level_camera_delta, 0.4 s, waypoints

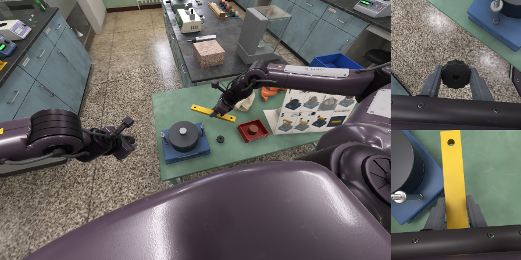R 91 528 422, -40 90 17, 39 0 92, 32. L -270 477 231, -7 88 47, 68 39 -62, 42. Base. Head -20 59. Camera 696, 0 86 51, 100 0 0

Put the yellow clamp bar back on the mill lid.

R386410422499444501469 L499500499500500500491 B500500500
